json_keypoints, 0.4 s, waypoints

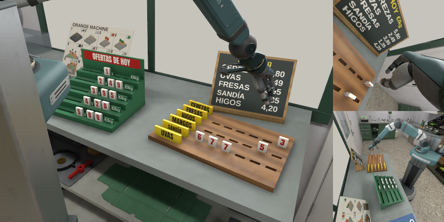R 327 -675 180, -26 -34 -90, 78 -62 2, 10, tips 15 29 124, 15 65 125, 6 44 74. Base. Camera -441 -326 567, 87 -1 -49, 0 -100 2
{"arm": {"points": [357.7, -633.5, 288.2, 315.3, -665.6, 179.6, 338.6, -684.1, 180.1], "thumb": [15.3, 29.4, 124.2], "index": [15.3, 64.7, 125.3], "middle": [6.1, 43.6, 74.2]}, "base": [0.0, 0.0, 0.000]}

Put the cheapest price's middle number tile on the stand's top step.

{"arm": {"points": [332.2, -699.2, 196.6, 281.0, -729.8, 91.4, 304.7, -748.3, 89.6], "thumb": [15.7, 28.9, 124.7], "index": [15.0, 64.2, 125.1], "middle": [6.5, 43.8, 73.8]}, "base": [-0.1, 0.0, 0.000]}
